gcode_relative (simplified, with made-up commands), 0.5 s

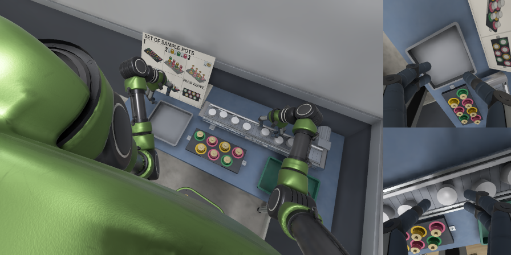R 601 -76 113, 0 1 -100, -9 -100 -1, 55, tips 0 -37 145, 12 36 146, -12 35 146. L 426 431 203, 0 0 -100, 91 -42 0, 53, tips 0 35 145, 12 -34 147, -12 -35 146. Base. Camera 85 34 928, 36 23 -91, 55 -84 0

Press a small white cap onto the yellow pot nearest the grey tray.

T1 G91 G1 X-0.1 Y1.0 Z-23.9 A-0.3 B0.4 C0.0 S44.9
T1 M100 (thumb) 0.0 5.2 0.5
T1 M100 (index) 0.0 -5.2 0.0
T1 M100 (middle) 0.0 -5.1 0.0
T2 G91 G1 X0.0 Y0.0 Z0.0 A0.0 B0.0 C0.0 S53.2
